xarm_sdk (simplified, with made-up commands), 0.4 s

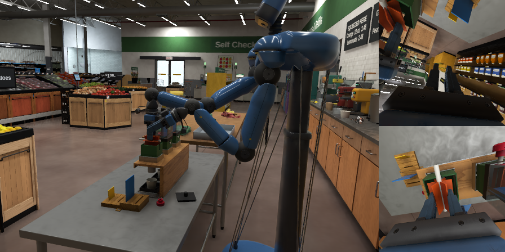R 639 82 304, 1 0 -100, -12 -99 0, 30. L 599 233 377, 86 8 -50, -16 98 -12, 18. Base. Camera 238 1520 634, 13 -97 -18, -99 -14 3
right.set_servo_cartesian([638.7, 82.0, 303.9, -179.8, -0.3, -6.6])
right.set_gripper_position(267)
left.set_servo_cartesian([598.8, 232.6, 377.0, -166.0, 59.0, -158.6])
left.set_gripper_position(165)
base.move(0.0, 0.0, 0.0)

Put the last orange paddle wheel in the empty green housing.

right.set_servo_cartesian([638.4, 81.7, 293.1, -179.7, -0.3, -6.6])
right.set_gripper_position(0)
base.move(0.1, 0.1, 0.0)
